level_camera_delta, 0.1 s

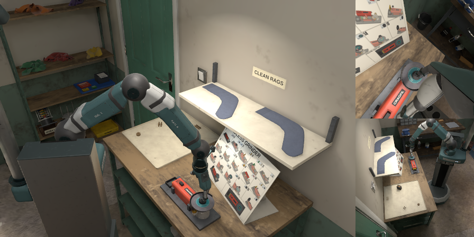R 68 975 977, -31 80 52, 40 60 -69, 96, tips 15 -13 123, 21 103 125, 4 108 125. Base. Camera 1139, -1 54 84, 100 2 0

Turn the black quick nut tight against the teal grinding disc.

R485500486500443500500t500501500i500503499m500498500 B500500500
